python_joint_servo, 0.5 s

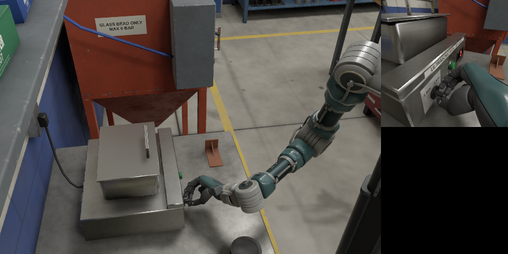R joints -18 13 13 105 -45 -84 131, 321 -489 51, 40 -51 -76, -59 -78 21, 10, tips 15 37 124, 23 66 125, 5 59 124, -10 40 63, -21 39 57. Torso joints 890. Camera 935 -21 959, -62 -47 -62, -60 80 -1
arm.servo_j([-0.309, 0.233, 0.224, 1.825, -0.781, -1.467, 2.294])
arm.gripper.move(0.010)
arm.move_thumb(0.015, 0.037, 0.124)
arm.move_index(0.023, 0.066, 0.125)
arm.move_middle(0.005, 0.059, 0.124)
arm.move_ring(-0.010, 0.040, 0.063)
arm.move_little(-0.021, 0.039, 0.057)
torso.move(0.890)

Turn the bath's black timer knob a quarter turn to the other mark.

arm.servo_j([-0.413, 0.211, 0.449, 1.956, -0.291, -1.247, 2.326])
arm.gripper.move(0.000)
arm.move_thumb(0.019, 0.068, 0.108)
arm.move_index(0.022, 0.049, 0.119)
arm.move_middle(0.005, 0.044, 0.117)
arm.move_ring(-0.010, 0.040, 0.059)
arm.move_little(-0.021, 0.040, 0.054)
